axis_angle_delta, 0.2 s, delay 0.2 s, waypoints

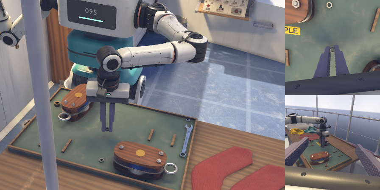R 252 -279 332, 60 80 -7, 79 -60 -7, 128. L 506 203 56, 0 0 -100, 27 -96 0, 12. Base. Camera 1278 471 770, -80 -17 -58, -26 96 8

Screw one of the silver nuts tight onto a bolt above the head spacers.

right position: -0.1 -0.1 0.0
left position: -4.1 -11.7 6.0; rotation: -0.01 0.01 1.00 23.1; gripper: 0.7
base: 0.0 0.0 0.0
